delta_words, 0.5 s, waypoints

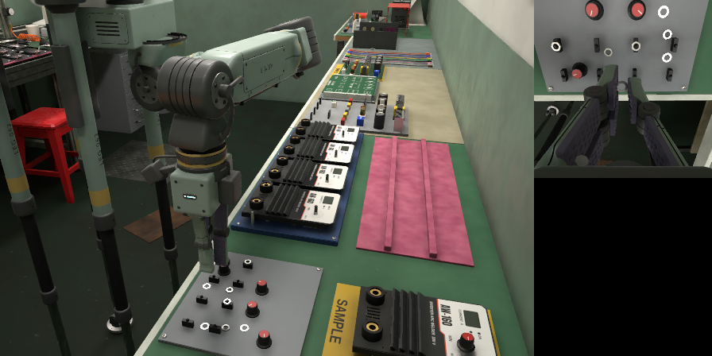R -83 385 514, 0 100 -1, -28 0 -96, 9. Base. Camera 1264, 0 45 89, 100 0 0

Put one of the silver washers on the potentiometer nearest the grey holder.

R right 133 up 11 away 144 tipaway 0 close 9
